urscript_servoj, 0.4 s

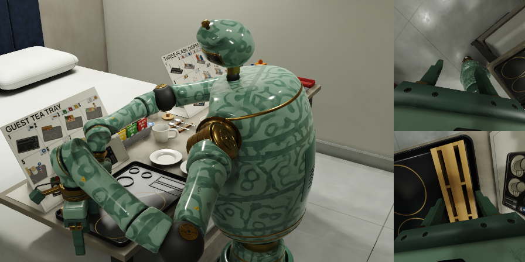R joints 89 -5 -92 65 -123 82 -30, 530 125 36, 6 25 -97, 97 -23 0, 69. L joints -27 74 62 120 154 -153 104, 324 499 196, 0 0 -100, 38 -93 0, 70. Torso joints 243. Base. Camera -199 1261 903, 28 -85 -44, -95 -31 0
servoj([1.5619, -0.0825, -1.6027, 1.1394, -2.1532, 1.4338, -0.5161]) # right
rq_move(94) # right
servoj([-0.4793, 1.2871, 1.0875, 2.0953, 2.6908, -2.6712, 1.8102]) # left
rq_move(93) # left
set_torso([0.243])
set_base([0.000, 0.000, 0.0000])

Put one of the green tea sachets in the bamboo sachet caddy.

servoj([1.6351, -0.0534, -1.5827, 1.2064, -2.1268, 1.4942, -0.5065]) # right
set_base([0.000, 0.000, 0.0001])
